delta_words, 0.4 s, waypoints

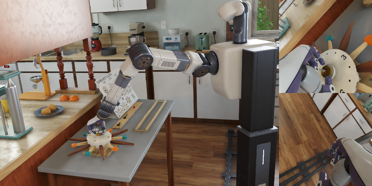R 629 576 2085, 0 100 0, -28 0 96, 27, tips 16 18 107, 16 76 107, 6 44 74, -10 41 66, -22 39 60. L -280 708 1529, 0 100 1, 86 0 -51, 19, tips 18 -23 107, 17 -69 108, 6 -45 64, -10 -42 57, -22 -41 52. Base. Camera 1593, -2 30 95, 100 8 0

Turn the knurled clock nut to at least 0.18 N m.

R right 0 close 1t500500500i500500500m500500499r500500500l500500500 L right 2 near 2 ccw 15 close 2t499499499i500500500m500502510r500500507l500501505 B500500500
